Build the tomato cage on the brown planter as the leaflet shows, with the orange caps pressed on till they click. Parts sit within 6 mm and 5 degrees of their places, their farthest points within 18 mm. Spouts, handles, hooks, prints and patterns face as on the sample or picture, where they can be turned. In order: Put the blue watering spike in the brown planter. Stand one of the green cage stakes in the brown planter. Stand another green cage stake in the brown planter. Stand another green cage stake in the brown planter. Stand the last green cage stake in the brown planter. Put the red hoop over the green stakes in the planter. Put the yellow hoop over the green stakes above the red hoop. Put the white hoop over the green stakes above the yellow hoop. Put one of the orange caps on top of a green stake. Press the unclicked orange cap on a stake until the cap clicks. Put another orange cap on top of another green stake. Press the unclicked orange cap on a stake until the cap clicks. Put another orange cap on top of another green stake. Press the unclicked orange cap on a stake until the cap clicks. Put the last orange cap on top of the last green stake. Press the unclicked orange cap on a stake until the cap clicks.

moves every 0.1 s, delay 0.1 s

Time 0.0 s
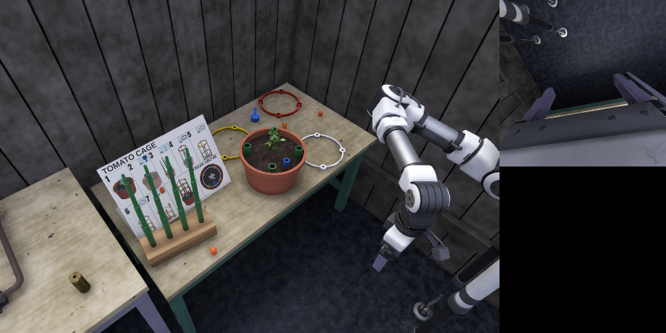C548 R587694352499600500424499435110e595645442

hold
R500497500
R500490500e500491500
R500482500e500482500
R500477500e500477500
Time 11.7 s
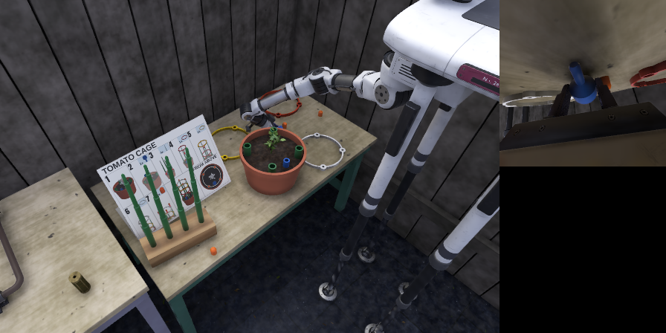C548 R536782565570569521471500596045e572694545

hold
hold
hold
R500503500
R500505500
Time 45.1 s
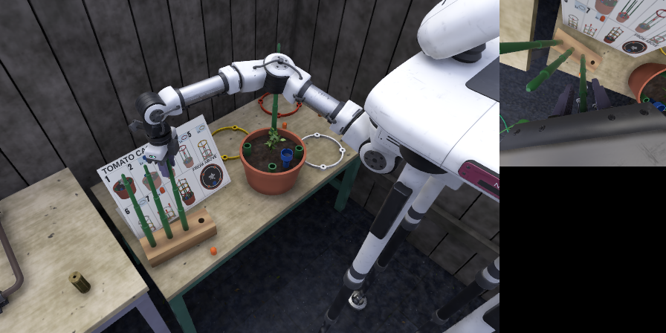C548 R436689419499600501523499597031e517631459

R500500500
hold
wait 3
R500490500
R500479500
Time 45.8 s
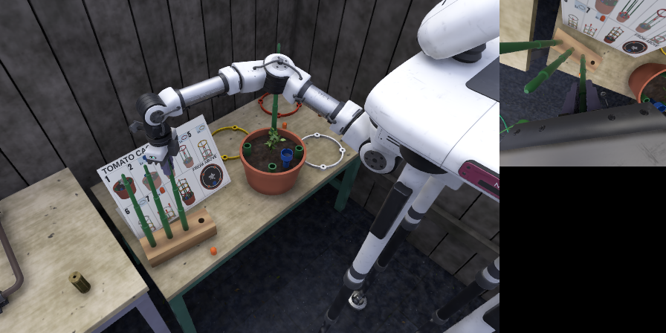C548 R436689419499600501523499597013e517632460

R501466500
R503460502500501500500
R511461507500503500500
R522467514500505500500
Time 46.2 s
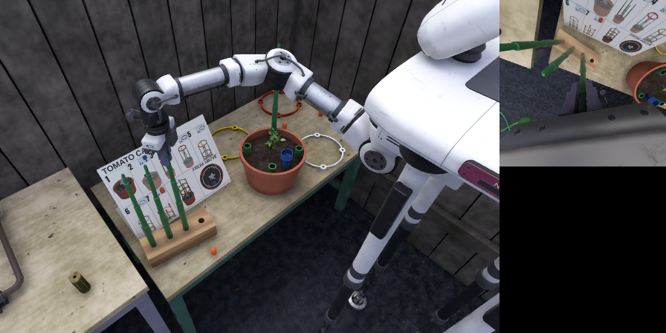C548 R436677419499600501523499597013e518626458

R535474523500509500500
R546479530500512500500e541485534
R551481533500513500500e544496538
R552481534500513499500e545500536
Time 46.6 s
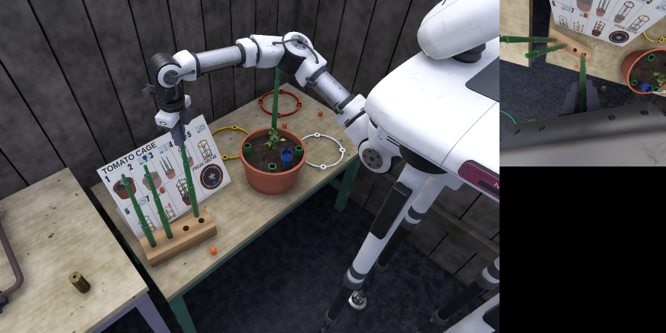C548 R450665428498600501535499594013e531619468

R551481534500513499500e548496530
R551481533500513499500
R552481533500513500500
R552481533500514500500
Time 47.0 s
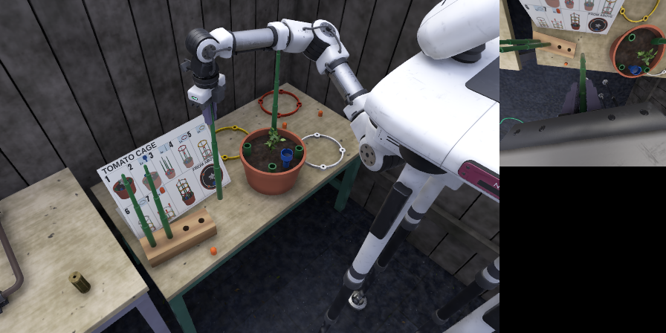C548 R471658442499600501552500585013e551617481

R551481533500514499500
R551481533500513499500
R551481533500513499500
R552481533500513500500e555501504
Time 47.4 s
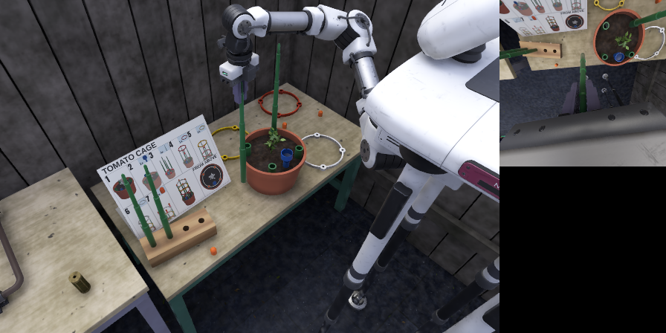C548 R493649456499600501568500573013e575613487

R551481533500513500500
R551482533500513500500
R551482533499514499500e553496490
R551483534499514499500e552497487
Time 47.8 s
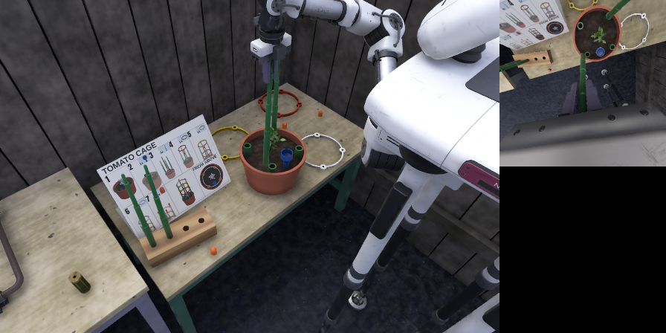C548 R514642470499600501581500559013e598613487

R551488536500514500500
R549495536500513500500
R543503535500512500500
R535509531501511500500
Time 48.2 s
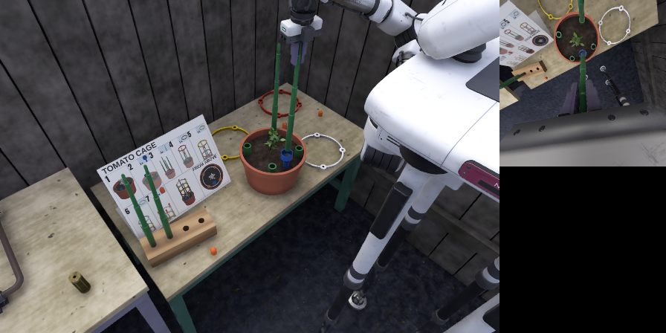C548 R536637484500600500591500542013e619615482

R524511523501508500500
R515508515500505500500e515501492
R507505508500503500500e508496493
hold
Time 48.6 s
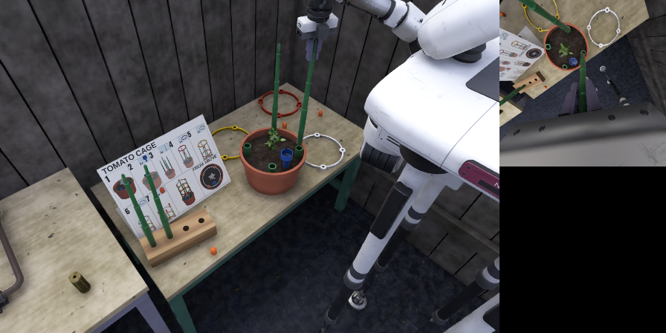C548 R547641495500600501595500530013e629618479

hold
hold
hold
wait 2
R499507500
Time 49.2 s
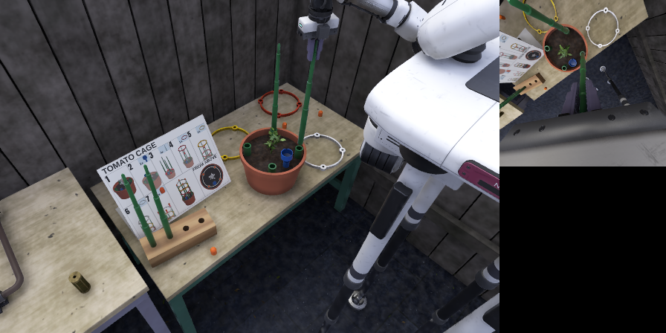C548 R548641496500600501596500529013e630617478

R499515499
R499517499
R500513500
R500511501
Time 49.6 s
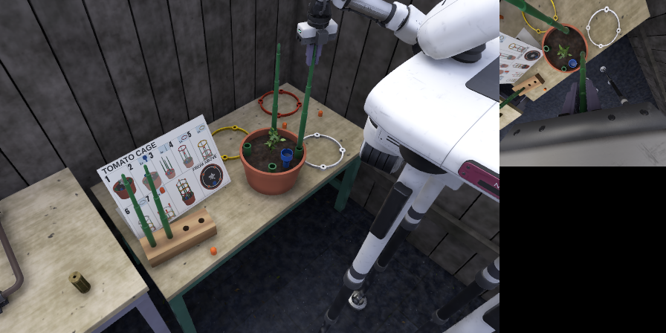C548 R547646495500600501596500529013e631620479

R500512501
R500514501
R500516502499500500500
R500519502
